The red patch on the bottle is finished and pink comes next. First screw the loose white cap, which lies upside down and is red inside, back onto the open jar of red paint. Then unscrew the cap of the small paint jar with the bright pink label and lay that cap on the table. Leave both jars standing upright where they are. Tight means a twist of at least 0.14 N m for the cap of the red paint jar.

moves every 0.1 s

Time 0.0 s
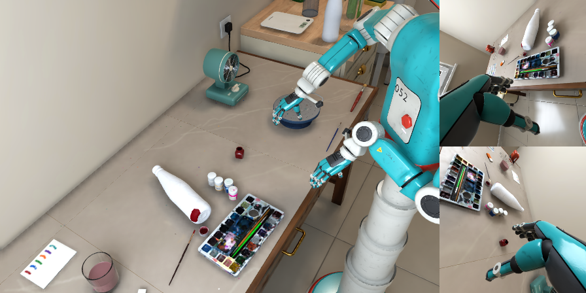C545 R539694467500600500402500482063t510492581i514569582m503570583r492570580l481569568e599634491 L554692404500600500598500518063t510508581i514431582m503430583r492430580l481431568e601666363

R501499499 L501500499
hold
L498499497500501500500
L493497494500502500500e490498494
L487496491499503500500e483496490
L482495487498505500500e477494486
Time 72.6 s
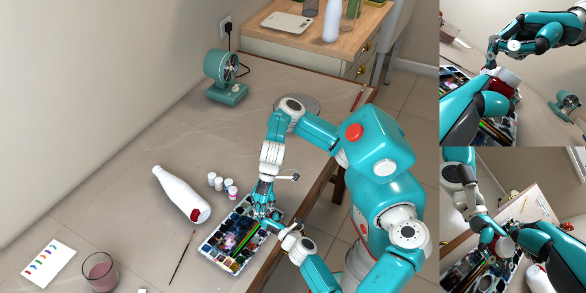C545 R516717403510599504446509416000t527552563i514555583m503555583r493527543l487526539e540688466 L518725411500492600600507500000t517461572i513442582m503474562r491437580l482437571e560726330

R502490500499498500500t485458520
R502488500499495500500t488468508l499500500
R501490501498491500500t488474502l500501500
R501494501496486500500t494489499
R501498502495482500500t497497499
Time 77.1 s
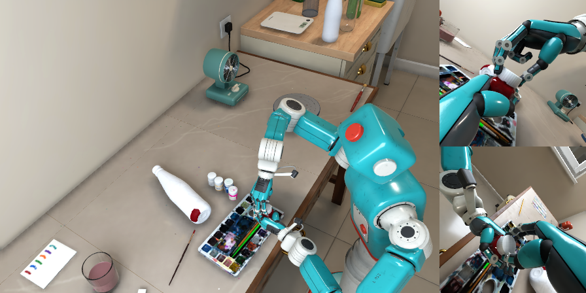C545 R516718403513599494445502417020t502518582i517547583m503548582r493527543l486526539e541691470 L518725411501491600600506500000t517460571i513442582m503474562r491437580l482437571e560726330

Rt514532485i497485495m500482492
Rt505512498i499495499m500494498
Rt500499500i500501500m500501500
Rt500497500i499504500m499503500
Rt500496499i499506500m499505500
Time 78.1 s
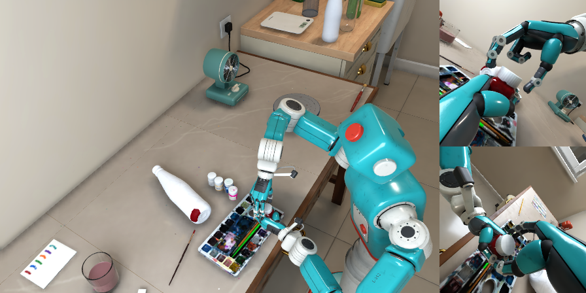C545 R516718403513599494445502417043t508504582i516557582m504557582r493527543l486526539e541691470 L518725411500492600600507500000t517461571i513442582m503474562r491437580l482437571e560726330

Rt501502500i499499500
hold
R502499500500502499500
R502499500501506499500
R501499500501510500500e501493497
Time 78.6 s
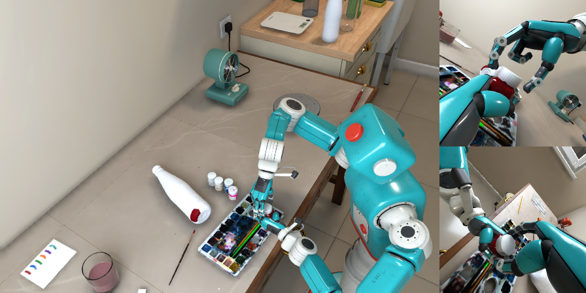C545 R516718403514599494440503420039t509506582i515556582m504555583r493527543l486526539e541690470 L518725411500492600600507500000t517461571i513442582m503474562r491437580l482437571e560726330

R501499499501508500500
R502498499501504500500
R502499500
R501500500500501500500
R501500500
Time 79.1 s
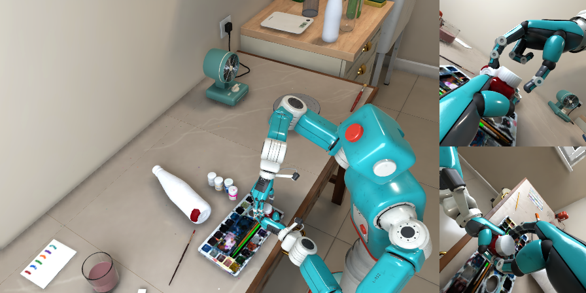C545 R516717403514599494435504424039t509506582i515556582m504555583r493527543l486526539e542688469 L518725411500492600600507500000t517461571i513442582m503474562r491437580l482437571e560726330

hold
Rt501505500i500495500m500495500
hold
Rt501505500i500495500m500495500
Rt500504500i500495500m500496500
Rt500505500i500497500
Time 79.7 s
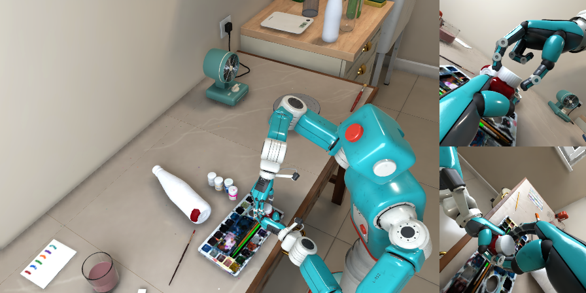C545 R516717403514599494435504424028t510512582i515550583m504550583r493527543l486526539e542688469 L518725411500492600600507500000t517461571i513442582m503474562r491437580l482437571e560726330

Rt502522494i499489498m499490497r500500499l500500499
Rt505537480i498480493m499481491r500500498l500500498
Rt507541471i498476490m499477488
Rt506536478i498479492m500481491r500500498
Rt505532484i499481494m500483493r500500498l500500498
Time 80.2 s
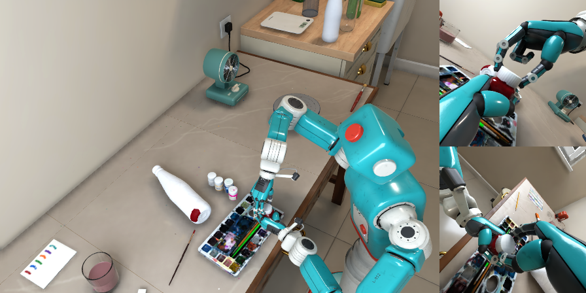C545 R516718403514599494435504424022t509516581i514549582m503547582r493527542l486526538e542688469 L518724411500492600600507500000t517461571i513442582m503474562r491437580l482437571e560726330

Rt504524490i500485496m500487495
Rt503518494i499489498m498490497r500500498
Rt502513496i498492498m501493498l500500498
Rt501506499i499495499m501497499r500500498 Lt500482485i500495500m500501502
Rt501504500i499496500m501498500r500501499l500501499 Lt495503504i500490500m501489512
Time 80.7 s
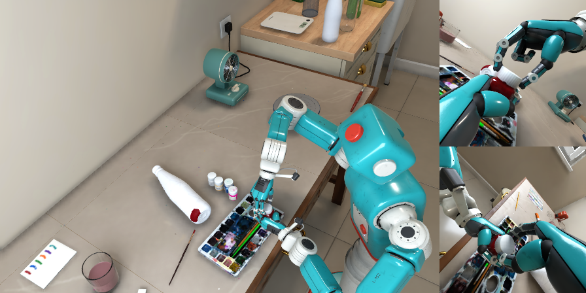C545 R516717403514599494435504424024t510514582i516549583m504548583r494527539l486526535e542688469 L518725411500492600600507500000t517461572i513441582m503473563r491437580l482437571e560726330

Lt491525508i500490499m501486512
Rt501505499i499497499r500501501l500500501 Lt488529508i500493499m502483511
Rt501505499i499498499m500499500r500500502l501499502 Lt486530504i499500500m503481508
Rt500504499i500499499 Li499503501m502480506
Rt500507499i500498500r500499502 Li499504501m500480503
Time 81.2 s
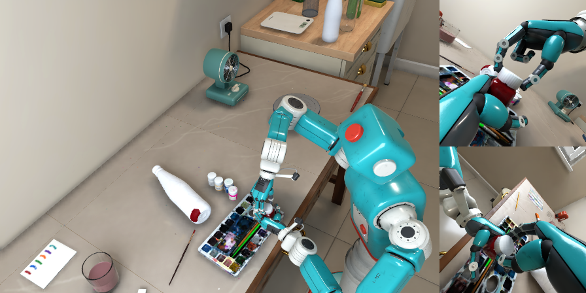C545 R516718403514599494435504424026t510512582i516549582m504548583r494527540l486526536e542688469 L518725411500492600600507500048t500496581i513432582m506445581r491437580l482437571e560726330

Rt501512497i500495499m500496498 Lm498488501
Rt501518495i499491498m500493497r500500499l500501499 Lt500502500m498495501
Rt501518495m500492497l500500499
Ri499491498l500500498 Li500501500
Rr500500498l500500499
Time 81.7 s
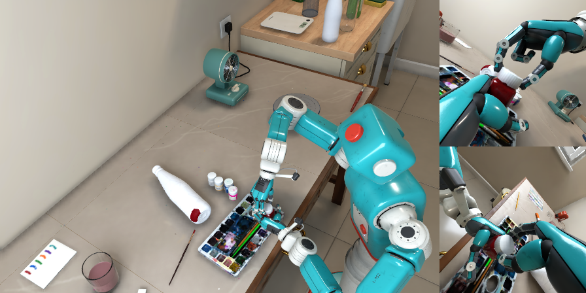C545 R516718403514599494435504424024t510514582i516548583m505547582r494527539l486526535e542688469 L518725411500492600600507500053t500499581i513434582m503437582r491437580l482437571e560726330

Rt502516496m499493498
R501499500t502514497i499492499m499494499l500501499
R501497502t501513497i499493499m499495499r500501499 Lt500499500i499501500
R502494504t501511498i499494499m500496499
R502487505t500508498i499495499m500497499
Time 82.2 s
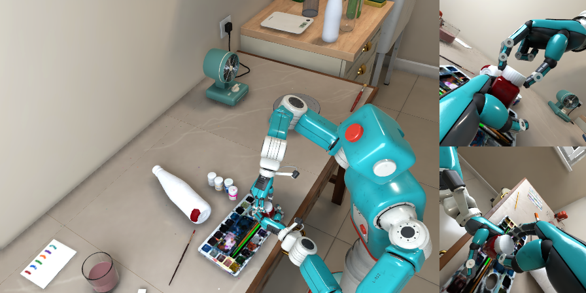C545 R516716404514599494435504424024t510514582i516548583m504547583r494528537l486527534e542688470 L518725411500492600600507500052t500498581i512435582m503437582r491437580l482437571e560726330

R502480506t500506499i499496499m501498499l500500501
R501480505t500505499i499497499r500500501
R501485503m500499499r500500502l500499502
R502491501t501510498i499495499m500496499 Lm499500500
Rt501516496i499492498m500494498l501500500
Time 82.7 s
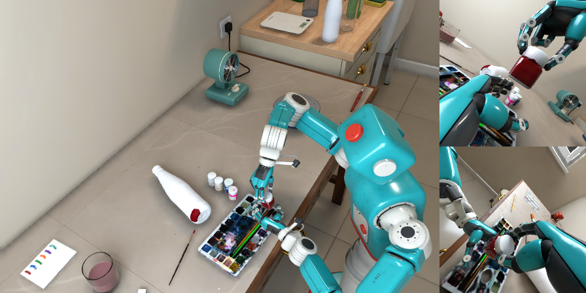C545 R516708406513599494435504424025t510513582i515549583m504548582r494528539l486526536e544686470 L518725411500492600600507500052t500498581i512435582m503437582r491437580l482437571e560726330

Rt502523493i499488497m500490497r500500499l500501499
R501500500t502523492i499487497m499489497
R501500502500499500500t502521493i499488497m499490497l500500499
R499500511500498501500t501518495i499490498m500492498r499500499l500500499
R497500523500497501500t501514496i499492498m501495498
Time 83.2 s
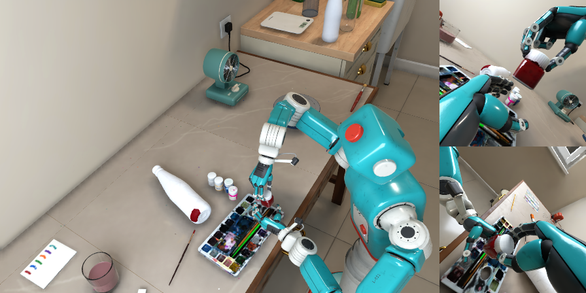C545 R516709409513599494436504423023t510514582i516548583m504547583r493528538l486527534e544687472 L518725411500492600600507500052t500498581i512435582m502437582r491437580l482437571e560726330

R495500540501494502500t500510498i499494499m501496499r500501499
R493499554501492504500t500505499i499496499m500499499
R492499561501491504500r500500501l500500501
R492500562501491504500t500505499i500497500m500498500r500499502
R492500562501491504500t501507499i500496500m500497500l501499502e516508513
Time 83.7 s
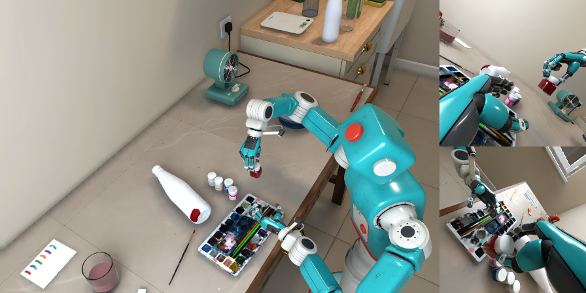C545 R510709439507600496448500414025t510513582i516549583m504548583r493528539l485527535e553695484 L518725411500492600600507500052t500498581i512435582m502437582r491437580l482437571e560726330

R492500561502491504500t501513497i499493499m500494499
R492500561502491504500t502516496i499490498m500492498r500500499l501500500
R492504559501491503500t501513497i499493498m500494498
R492512553501494502500t501509498i499494499m500496499l500500499
R493520546501497502500t501507499i499496499m500498499l500500499
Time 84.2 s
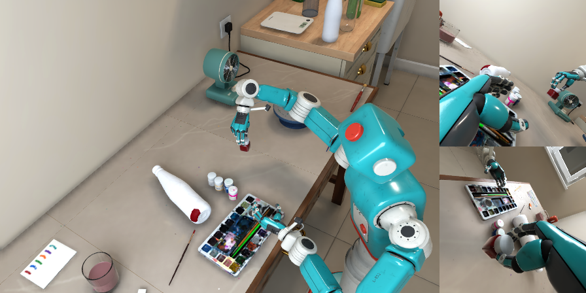C545 R505711467503600497460498408024t510514582i515548583m504547583r494528538l486527535e557697486 L518725411500492600600507500052t500498581i512435582m502437582r491437580l482437571e560726330

R495527542501498501500t500506499i500497499
R495531538t500505499m500499499r500500501l500500501
R496533530t500508498i500495499m500497499
R498533522t501513497i499493499m500495499
R500532512t502519495i499490498m500492498r500500499l500500499
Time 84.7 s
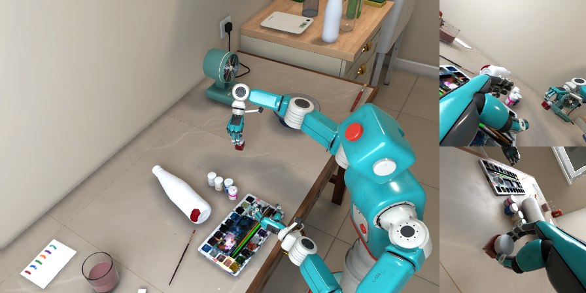C545 R501729486502600498462498408024t510514582i516548583m504548583r494527539l486527536e552701484 L518725411500492600600507500052t500498581i512435582m502437582r491437580l482437571e560726330

R501529504t502522493i498488497m500490497
R502523500t502520494
R502516498t502516496i499490498m499493498r500501499l500501499
R502509498t501512497i499493498m499495498
R502505498t501510498i499494499m500496499
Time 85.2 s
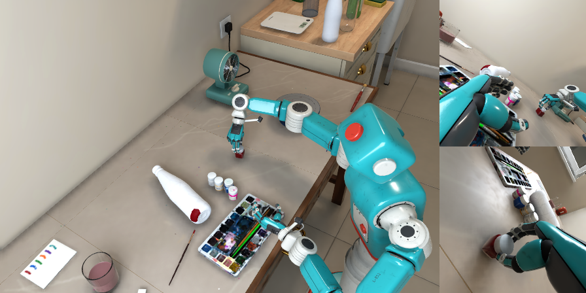C545 R501739487502600498462499408024t510514582i516548583m504547583r494528537l486528534e552705484 L518725411500492600600507500052t500498581i512435582m502437582r491437580l482437571e560726330

Rt501507498i499495499m500498499
Rt501506499i499496500m501499500r500500501l500499501
Rt501506499r500499502l501499502
Rt501511498i499494499m500496499
hold
Rt500504500i500498500m500499500r500500499l500500499
Rt500499500i500501500m500501500
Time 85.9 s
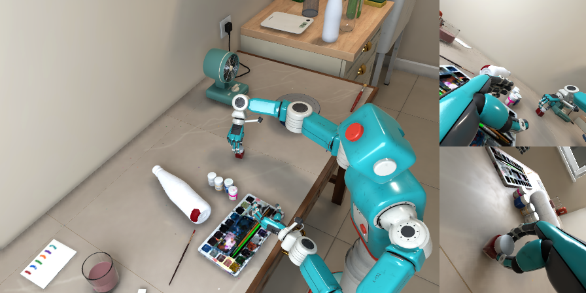C545 R501740487502600498462499408025t510513582i515548583m504547583r494527539l486527535e552706484 L518725411500492600600507500052t500498581i512435582m502437582r491437580l482437571e560726330

Rt500496500i500504500m500504500
Rt500495500i500506500m500506500
Rt500494500i500506500m500507500r500500501l500500502
R502499498t500496500
Rr500499504
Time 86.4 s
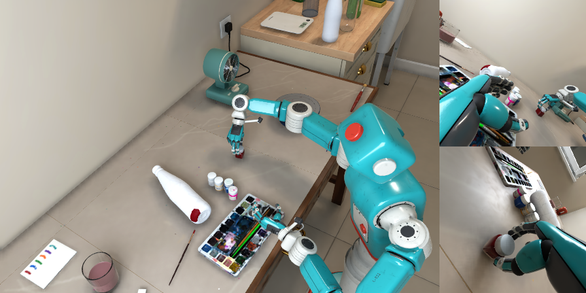C545 R501740487502600498462499408037t510508582i515555583m504554583r494527539l486527535e552706484 L518725411500492600600507500052t500498581i512435582m502437582r491437580l482437571e560726330

hold
Rl500500501
Rr500500502l500499503
R502496499
R502492499
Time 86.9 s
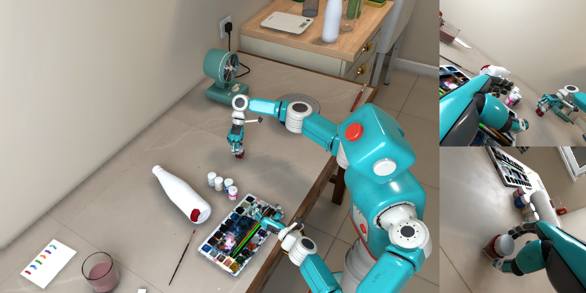C545 R501739487502600498461499408039t510506582i515556583m504556583r494526543l486526539e552706484 L518725411500492600600507500052t500498581i512435582m502437582r491437580l482437571e560726330

R502482498
R502473496500501500500
R502467487500505500500
R502467475501509500500e514489508 Le499500501
R502475462501515501500
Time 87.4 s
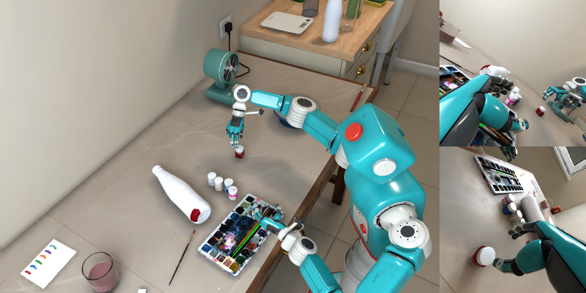C545 R501726482502600499455500411039t510506582i515556583m504556583r494527543l486526539e555701486 L518725411500492600600507500052t500498581i512435582m502437582r491437580l482437571e560726330

R502484451500519501500
R502489442500522501500
R502490437500524500500
R501491438500524501500
R498493441500523501500
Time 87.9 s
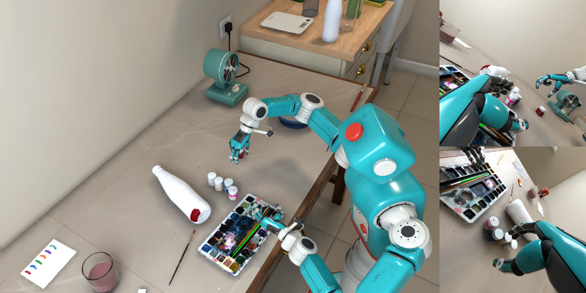C545 R502720453500600500424500435039t510506582i515556583m504556583r494527543l486526539e560700488 L518725411500492600600507500052t500498581i512435582m502437582r491437580l482437571e560726330

R492501455499518501500
R484511473499511500500e479493486
R482515488
R485513496500502500500
R492508499
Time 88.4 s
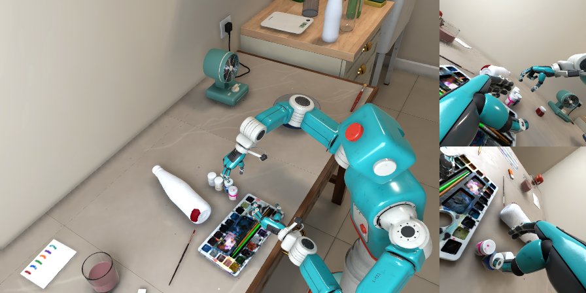C545 R495724439500600500414500450039t510506582i515556583m504556583r494527543l486526539e551698483 L518725411500492600600507500052t500498581i512435582m502437582r491437580l482437571e560726330

R498503500
hold
R501499500
hold
hold
R502502499
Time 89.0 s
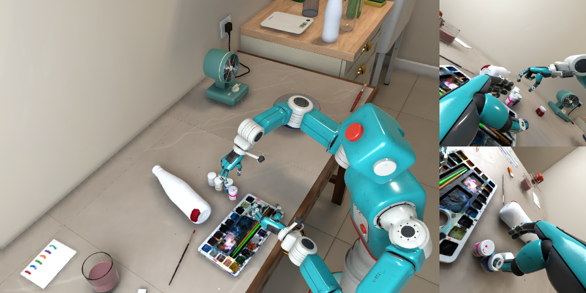C545 R494725440500600500413500450039t510506582i515556583m504556583r494527543l486526539e551698482 L518725411500492600600507500052t500498581i512435582m502437582r491437580l482437571e560726330

R502506499
R501512499
R501516499
R501519499
R501519500
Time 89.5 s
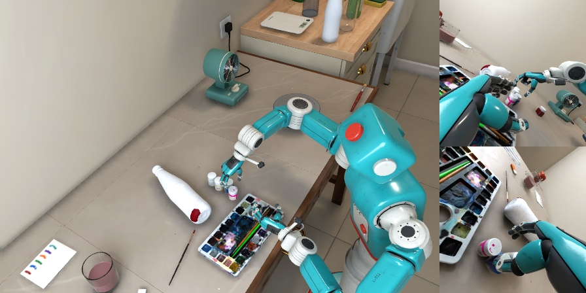C545 R494732440500600500413500450039t510506582i515556583m504556583r494527543l486526539e551701483 L518725411500492600600507500052t500498581i512435582m502437582r491437580l482437571e560726330

R502517499
R501513498
R501509498
R501506499
R501503499
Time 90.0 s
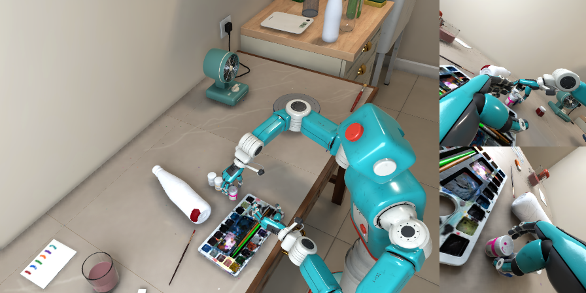C545 R494739439500600500413500450039t510506582i515556583m504556583r494527543l486526539e551703483 L518725411500492600600507500052t500498581i512435582m502437582r491437580l482437571e560726330

hold
hold
Rt500502500i500498500m500498500
Rt500505500i500496500m500495500
hold
Rt500505500i500495500m500495500
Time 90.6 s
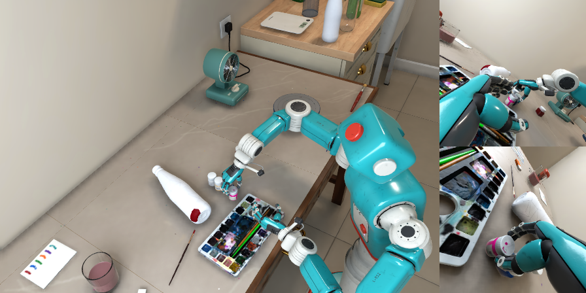C545 R494739439500600500413500450032t510510582i515552583m504551583r494527543l486526539e551703483 L518725411500492600600507500052t500498581i512435582m502437582r491437580l482437571e560726330

Rt500504500i500495500m500496500
Rt501508499i500496499m500496499
Rt503526492i499487497m499488496r500500499l500500499
Rt505539478i498479492m499480491r500500498l501500498
Rt506539476i498478491m499480490
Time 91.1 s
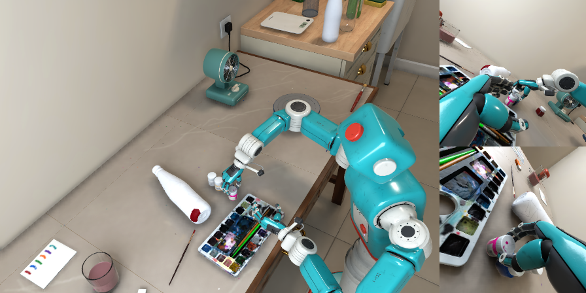C545 R494739439500600500413500450022t510516582i515549583m503548582r494527542l486526538e551703483 L518725411500492600600507500052t500498581i512435582m502437582r491437580l482437571e560726330

Rt504534481i498479493m500481492r500500498
Rt502527488i498484495m500485494r500500498l500500498
Rt502520493i496488497m499488496
Rt502514496i498491499m503492498r500500498
Rt501510498i498494499m502494499l500500498
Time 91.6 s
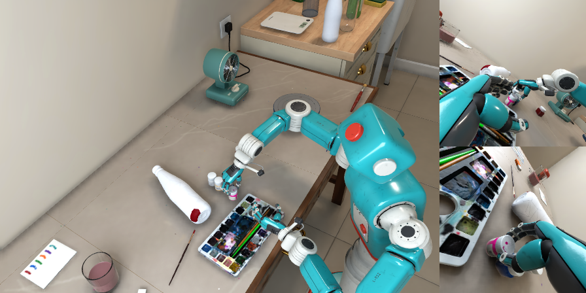C545 R494739439500600500413500450023t510515582i516548583m503547583r494526539l486526536e551703483 L518725411500492600600507500052t500498581i512435582m502437582r491437580l482437571e560726330

R501498499t500508498i499495499m501496499r500500498 Lt510502501i502503500m500501500
R501495499t500506499i499496499m501497499r499501499l500501499
R501490500t500505499i499497499l500501500
R502481500t500504499m500498499r500501501l500501501
R503471497i500498500r500500502l500500502
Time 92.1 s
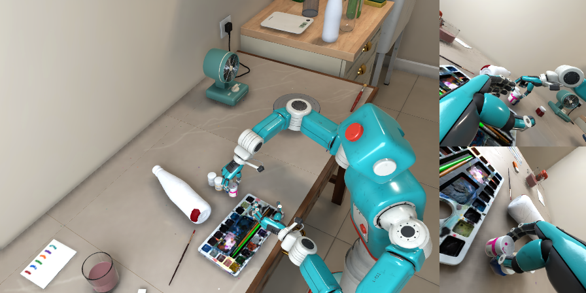C545 R493735439500600500413500450025t510513582i515548583m504547583r493527538l486527535e551702483 L518725411500492600600507500052t510500582i514438582m502438582r491437580l482437571e560726330

R506462492t500508499i500497500m500497500
R510456486t501514497i500494499m500495499e495483493
R516454478t502521494i499489497m500490497r500500499l500500499e495478491
R522458470t502519494e493479488
R528472461t501514496i499492498m500492497r500500498e491482486
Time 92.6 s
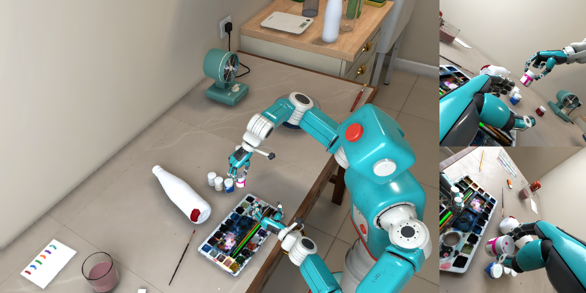C545 R501712429500600500413500450023t510514582i516548583m504547583r493527539l486526535e549693479 L518725411500492600600507500052t510500582i514438582m502438582r491437580l482437571e560726330

R532485454t500507499i499496500m500497499l500501499
R534494450t500501500i499500500m500499500r500501500
R533498452r500500502l501500501
R526499463m500499500r500500503l501499502
R518499476t500504499i500498499l501499503
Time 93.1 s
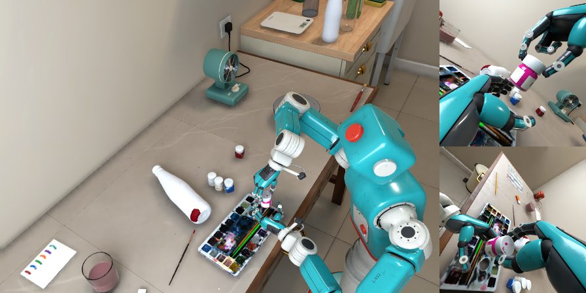C545 R517710407500600500413500450026t509512582i515549583m504548583r494527541l486526536e543685469 L518725411500492600600507500052t510500582i514438582m502438582r491437580l482437571e560726330

R509500489t501510498i500495499m500496498
R503500497t501515497i499492499m500493498r500500499l500500499
Rt502521494i499489498m500490496r500500498
R501499500t502523493i498488497m500489496
Rt502519494i499490497m500490496r500500498l500500498
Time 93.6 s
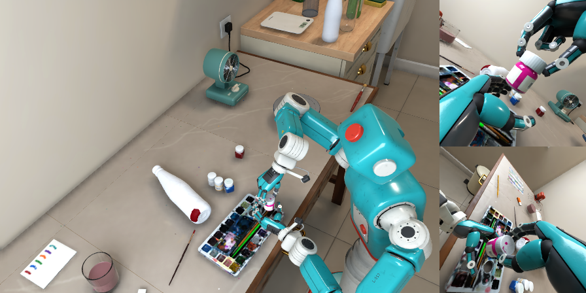C545 R518710405500600500413500450023t510514582i516548583m504547583r494527540l486526536e543684467 L518725411500492600600507500052t510500582i514438582m502438582r491437580l482437571e560726330

Rt501513497i499493499m500494498
R501502499t501510498i499495499m500495499r500500498
R501506498t501508498i499496499m500496499r500501499l500501500
R500511498t501506499i499497499m500497499r500501500
R499515497t501505499r500500501l500500501
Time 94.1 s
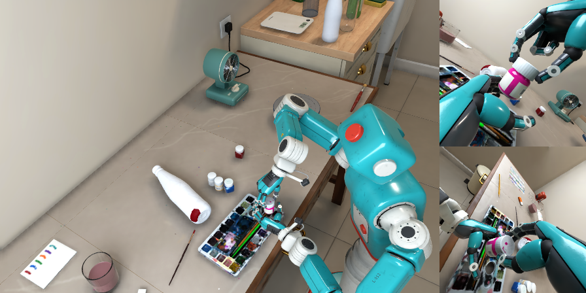C545 R518713405500600500413500450025t510513582i516548583m504548583r494528538l486527535e542685467 L518725411500492600600507500052t510500582i514438582m502438582r491437580l482437571e560726330

R500515495t501506499r500500502
R501512494t501511498i499494500m500495499
R501507495t501516496i499492499m500493498r500500499
R500503496t501518495i499491498m500492497l500501499
Rt500514497i499493498m500494498
